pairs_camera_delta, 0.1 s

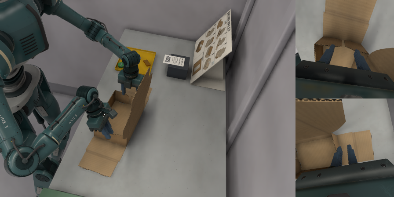R -155 140 1089, 27 73 62, -29 68 -67, 16. L -81 -21 1301, -5 70 71, 95 26 -19, 58. Base. Camera 1016, 8 -69 -72

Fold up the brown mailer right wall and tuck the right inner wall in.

R: position x=-18 y=+45 z=-38 rotation rx=+2.0 ry=-5.7 rz=+7.0 grip=-9 | L: position x=-3 y=+9 z=+13 rotation rx=+0.4 ry=-1.0 rz=+1.0 grip=+2 | base forward=+0 left=+0 turn_left=+0.0
